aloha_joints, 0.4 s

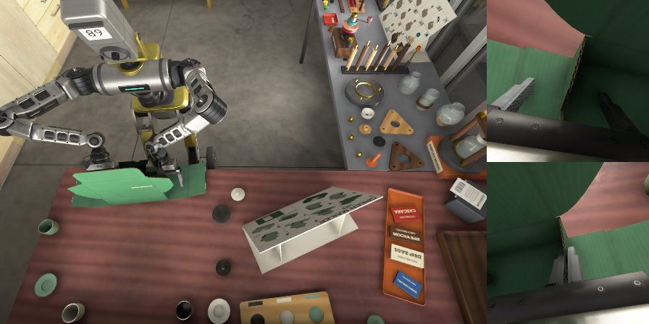R joints 104 46 -127 136 -153 72 -72, 434 -164 49, 73 2 -68, 2 -100 0, 3. L joints 111 21 -127 120 64 -60 108, 424 74 18, 44 0 -90, 1 -100 0, 110. Torso joints 304. Base. Camera 865 390 1014, -46 2 -89, 8 100 -3
[1.935, 0.360, -2.220, 2.092, 1.110, -1.046, 1.893, 1.00, 1.822, 0.802, -2.221, 2.379, -2.669, 1.255, -1.250, 0.03, 0.304, 0.000, 0.000, 0.000]

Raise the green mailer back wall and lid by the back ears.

[1.929, 0.359, -2.226, 2.116, 1.059, -1.063, 1.938, 0.66, 1.819, 0.802, -2.225, 2.371, -2.666, 1.239, -1.258, 0.00, 0.303, 0.000, 0.000, 0.000]
